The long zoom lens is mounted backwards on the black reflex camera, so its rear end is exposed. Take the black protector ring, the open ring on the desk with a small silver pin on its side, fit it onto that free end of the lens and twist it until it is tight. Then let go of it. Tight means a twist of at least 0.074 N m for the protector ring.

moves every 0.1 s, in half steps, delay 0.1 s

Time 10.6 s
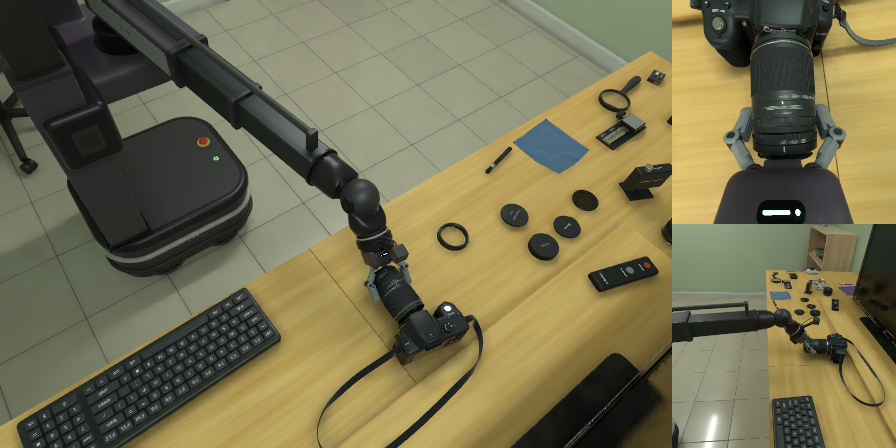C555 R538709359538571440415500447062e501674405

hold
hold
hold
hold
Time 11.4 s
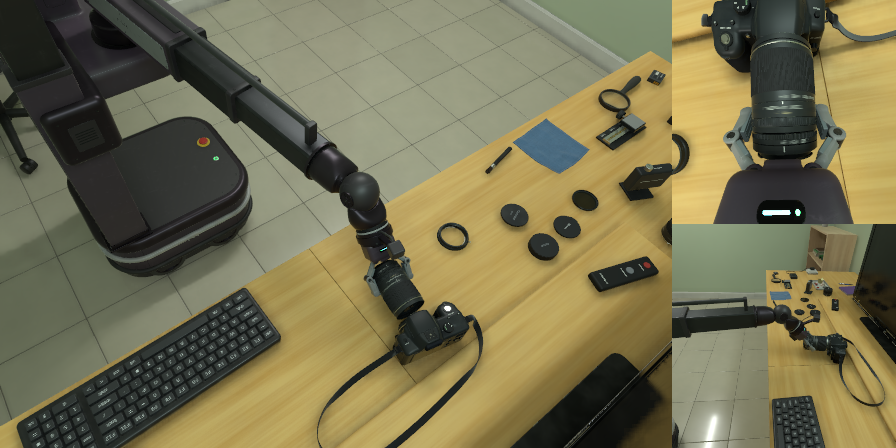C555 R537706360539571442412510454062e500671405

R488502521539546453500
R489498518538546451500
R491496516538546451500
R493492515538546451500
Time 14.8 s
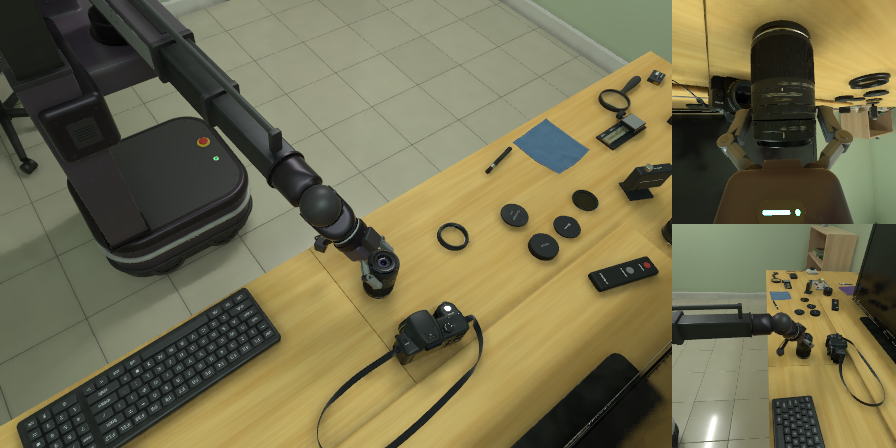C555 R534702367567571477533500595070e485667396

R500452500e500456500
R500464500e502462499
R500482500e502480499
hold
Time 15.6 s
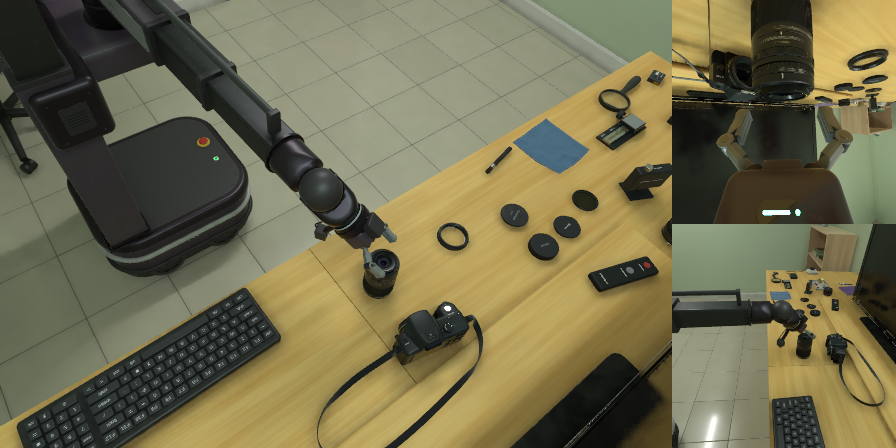C555 R534692367567571477533500595070e485657396

R551500537489478504500
R576508554485468512500
R587518561484458520500
R584534560486452534500
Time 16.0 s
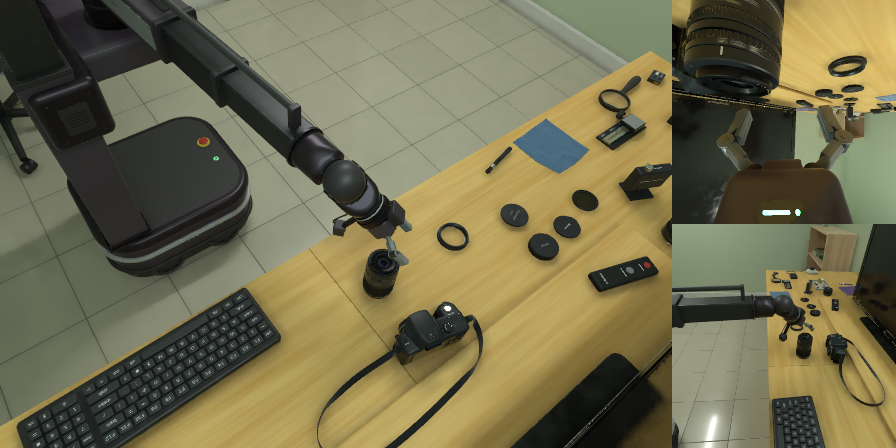C555 R546693375566573483514510599070e494657400

R572544556491452548500
R564546550494456555500
R561542547495458559500
R562532546497458558500
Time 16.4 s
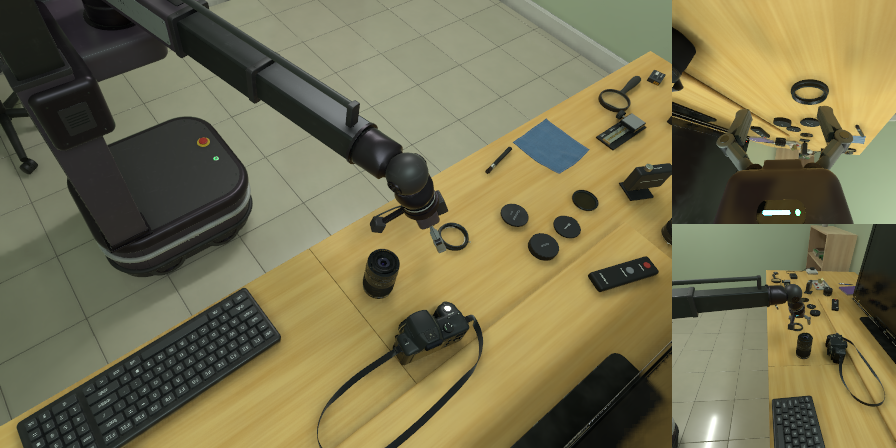C555 R563703389534594497470514594070e527657405

R562522546498460556500
R557512542499466545500
R545504533498474530500
R523500518499486515500
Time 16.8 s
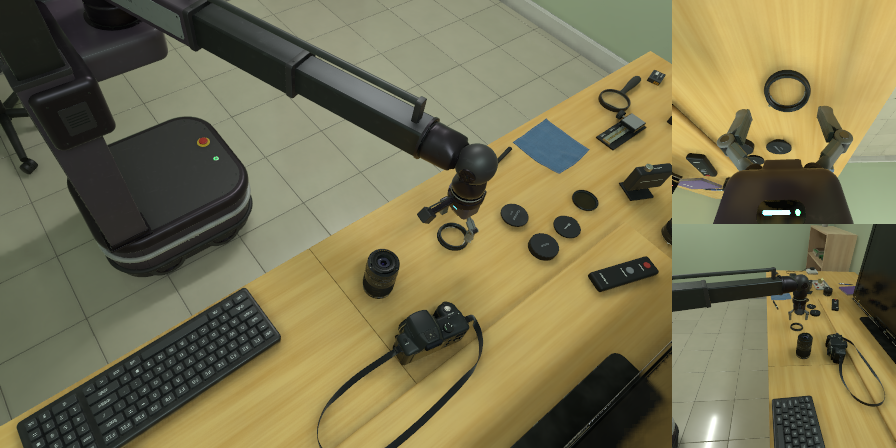C555 R574706397504600500446502584070e549657409

R506498506
hold
hold
R500502500
R500510500e499510498
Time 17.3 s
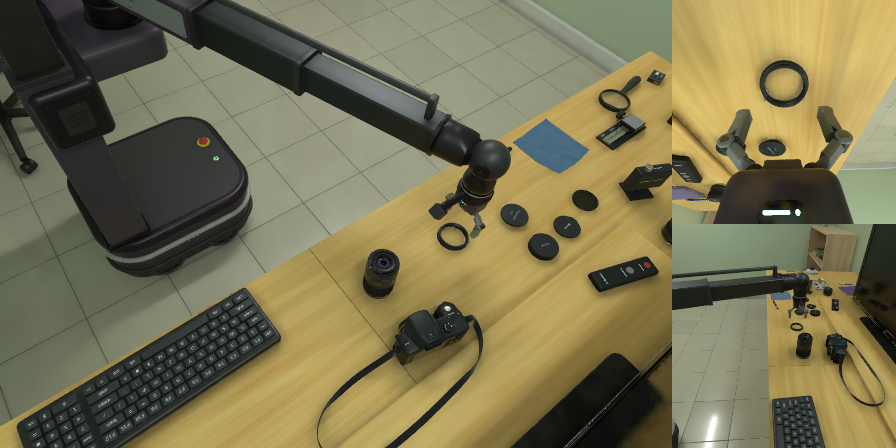C555 R576706398500600500442500582070e555657411

R500526500e499526498
R502542499e500538500
R502548499e500544500
R500546500e500544500
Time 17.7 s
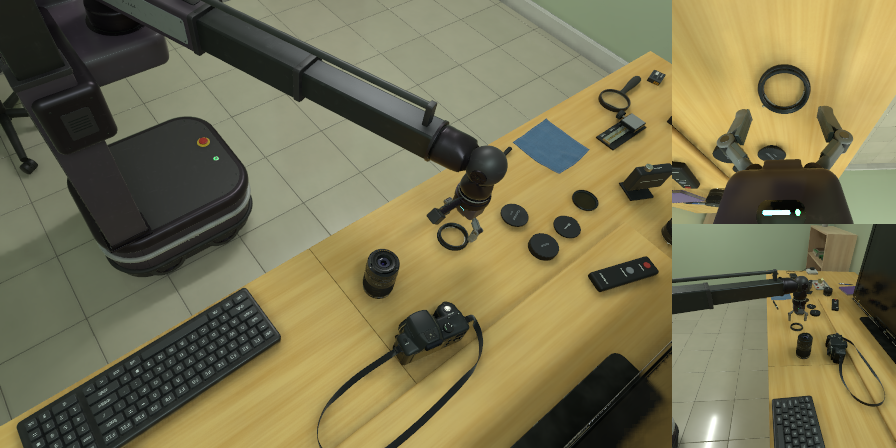C555 R576711398500600500443500582070e555662411

R500536500e500536500
R500518500e500518500
hold
hold
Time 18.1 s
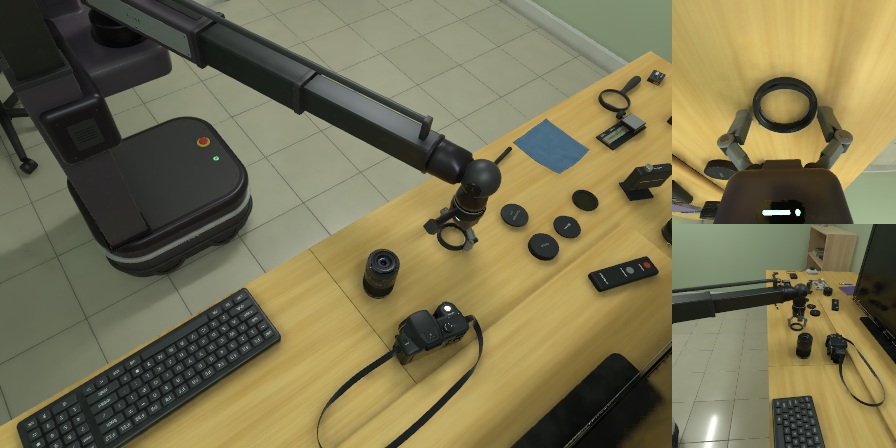C555 R576719398500600500443500582070e555670411

R500500500500500500460
R500500500500500500460
R500500500500500500460
R500498500500500500490
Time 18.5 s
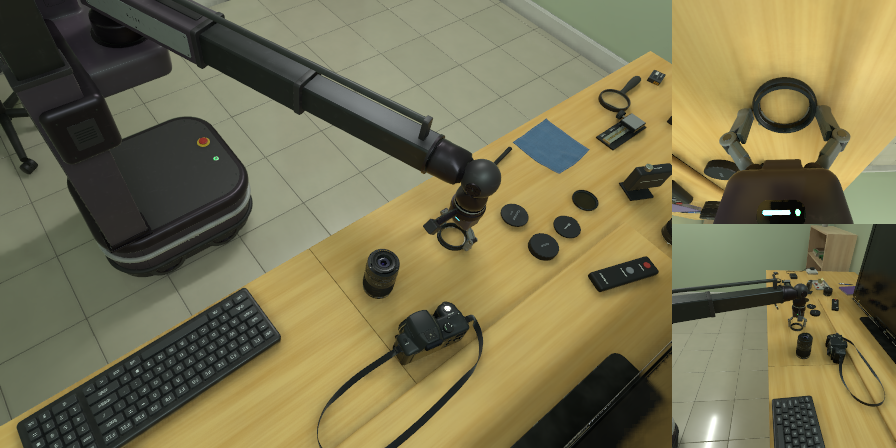C555 R576719398500600500443500582064e555670411

R500500500500500500490
R500500500500500500490
hold
hold
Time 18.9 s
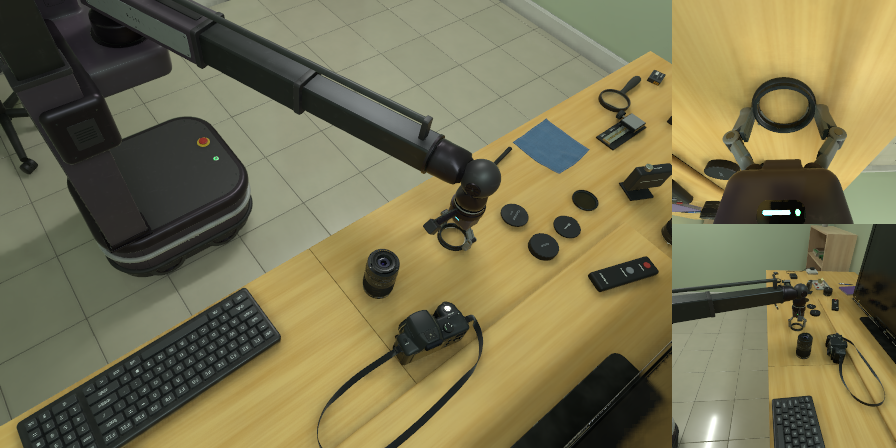C555 R576719398500600500443500582063e555670411

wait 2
R500498500
R500488500e500488500
R500472500e500472500
R500458500e500462500
R500448500e500456500
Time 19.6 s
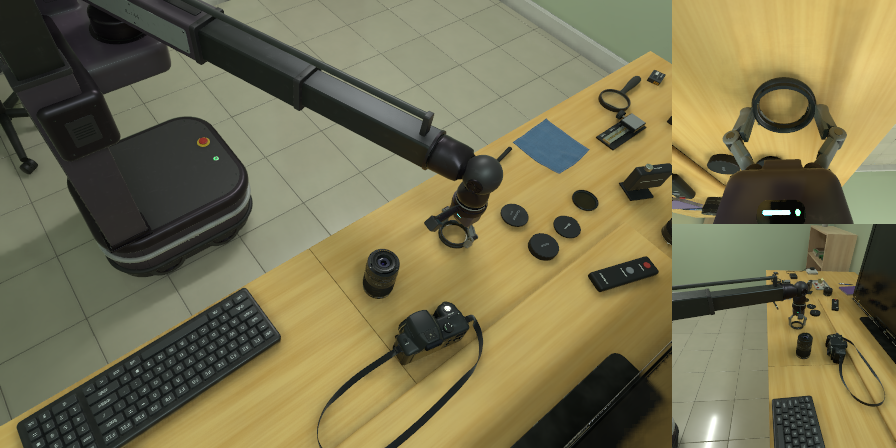C555 R576715398500600500443500582063e555667411

R500442500e500456500
R501442502e500456500
R501444502e500456500
R500442500e500456500
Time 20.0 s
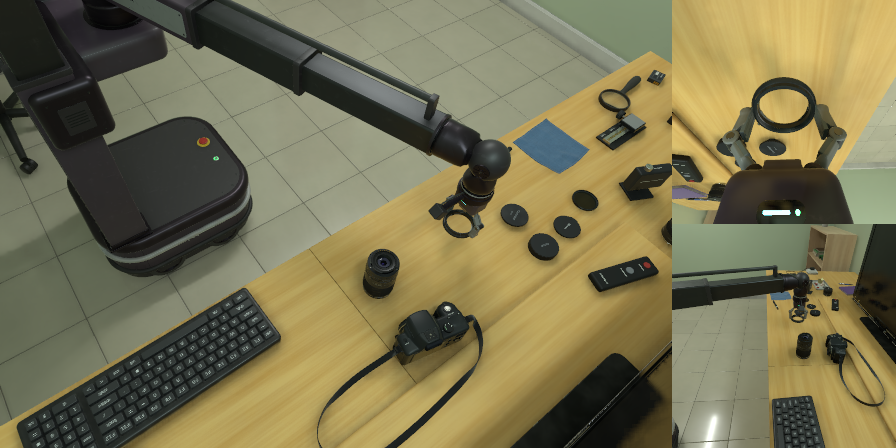C555 R576703398500600500443500582063e555655411

R500444500e500456500
R500444500e500456500
R500450500e500456500
R500462500e500464500
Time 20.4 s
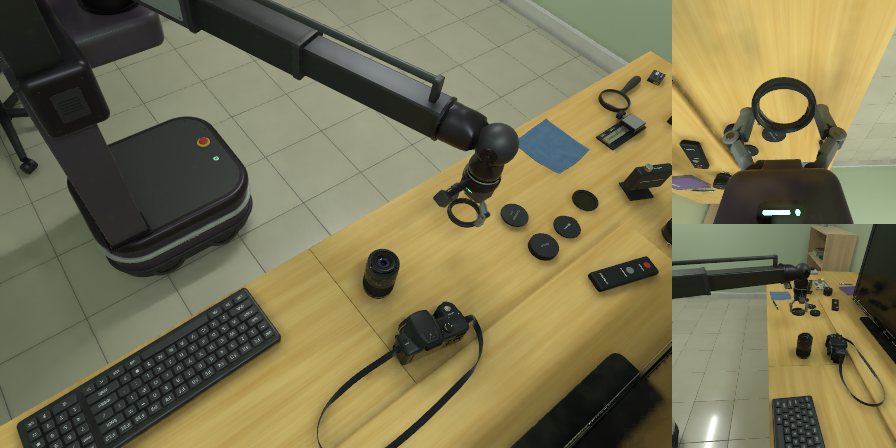C555 R576693398500600500443500582063e555645411

hold
hold
hold
R480500486500498500500
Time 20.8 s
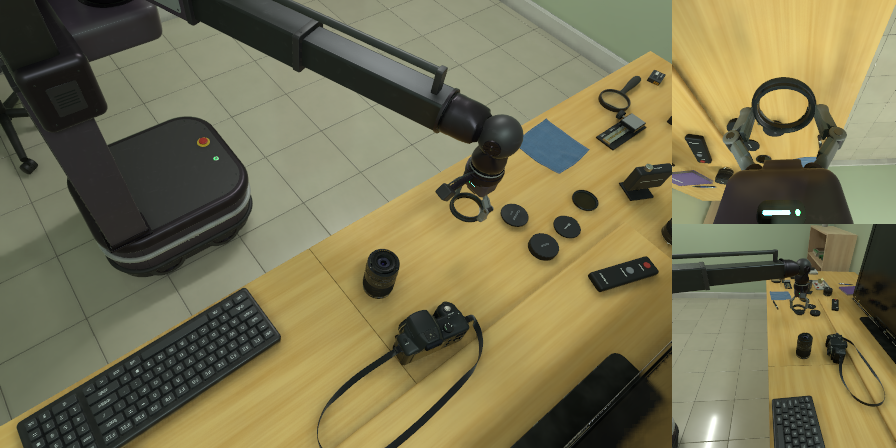C555 R576691398500600500443500582063e555642411

R456498471500494500500
R436498456500492500500
R425500448500490500500
R419500443500488500500
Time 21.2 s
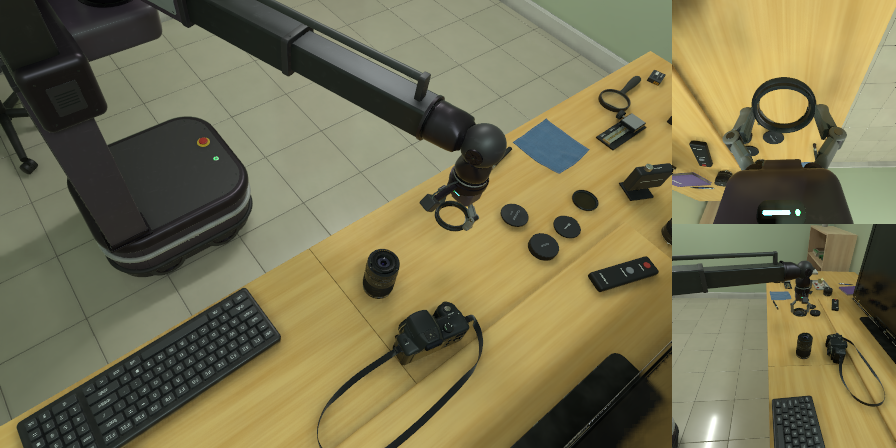C555 R566691391500600500439500579063e547642406

R419500441500488500500
R419500443500490500500
R420500445501490502500
R419500443499488503500
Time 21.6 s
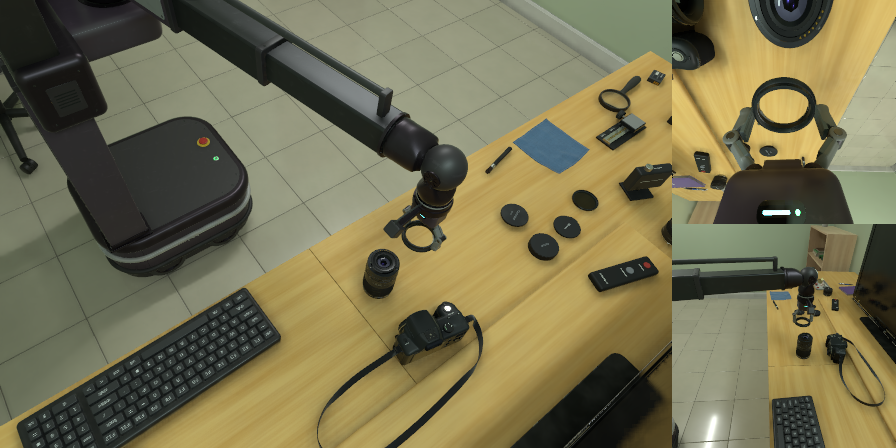C555 R548691378501600500432500574063e531642395

R424500446498488501500
R444500460500492500500
R467500478500496500500
R487498492
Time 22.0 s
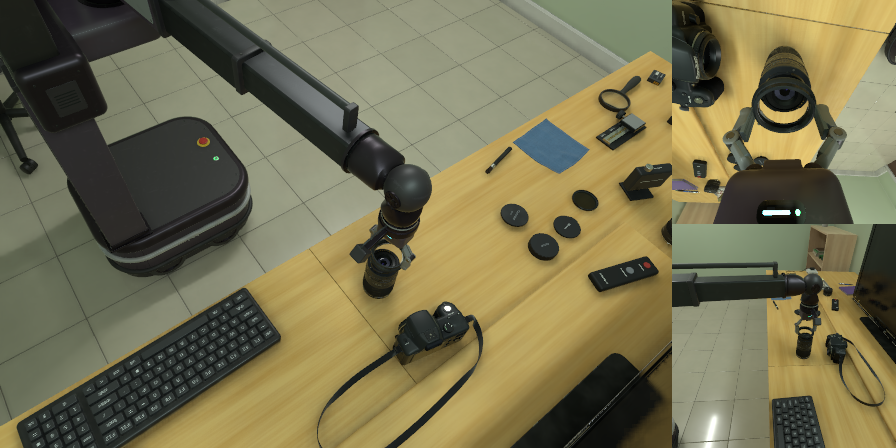C555 R534691368500600500427500569063e516642385

R497498497
hold
hold
R500502500
R500510500e500510500
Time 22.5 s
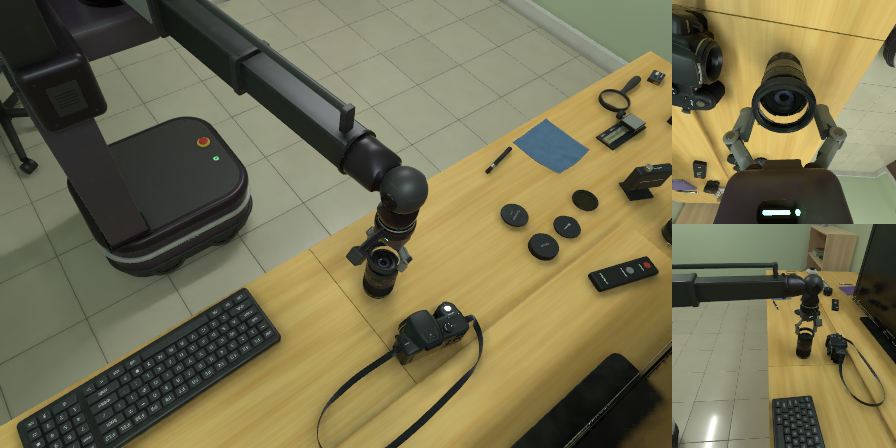C555 R533691367500600500427500568063e515642384

R500522500e500522500
R501528502e500528500
R501520502e500522500
R500508500
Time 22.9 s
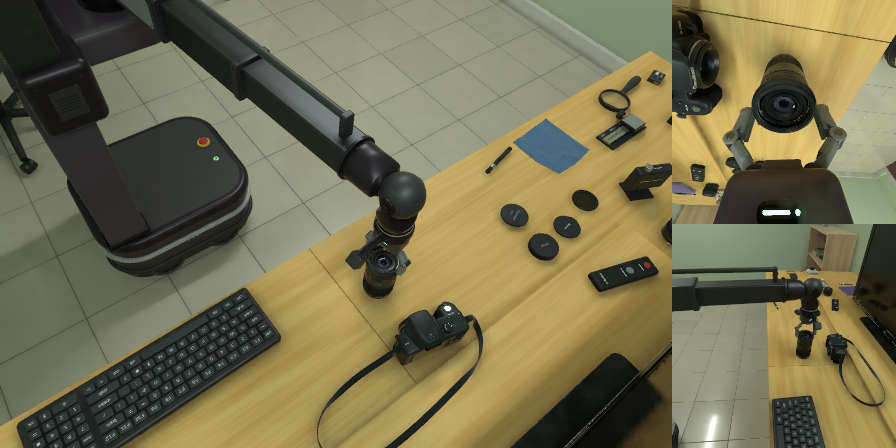C555 R533695367500600500427500568063e515646384

hold
hold
R502506499500520500500
R502506499500542500500
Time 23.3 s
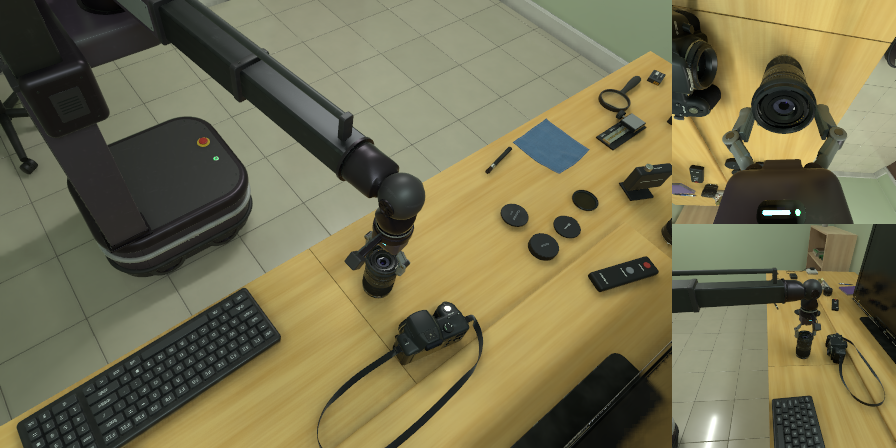C555 R532695368500600500428500570064e515647384

R502506499500562500500
R502506499500578500500
R502506499500588500500
R502506499500588500500
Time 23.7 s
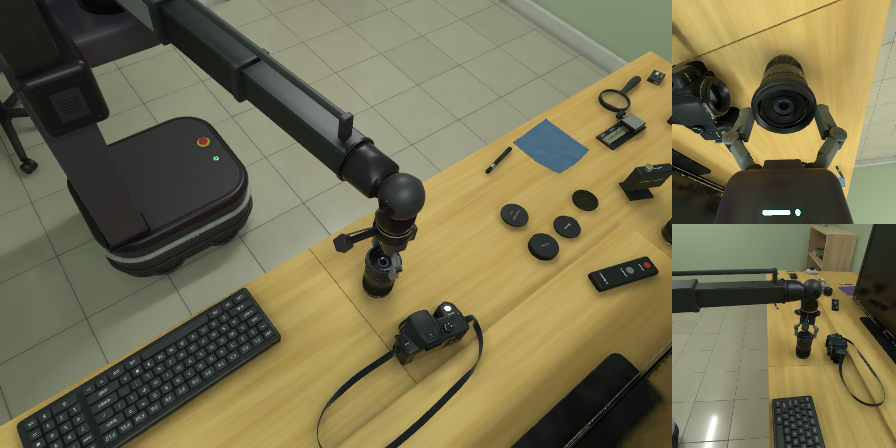C555 R533695367500600500470500596064e515647384

R502506499500576500500
R502506499500560500500
R502506499500546500500
R502506499501534502500
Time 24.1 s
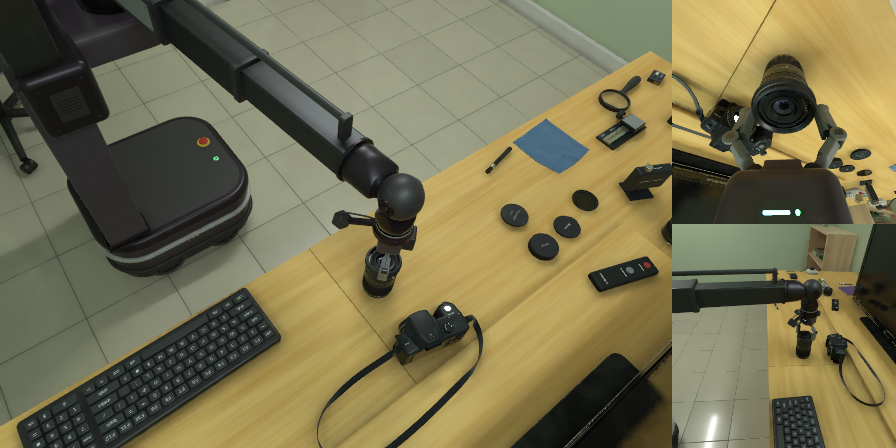C555 R532695367501600500524500597064e515647384

R502506499501520502500
hold
hold
R504506499500502500510
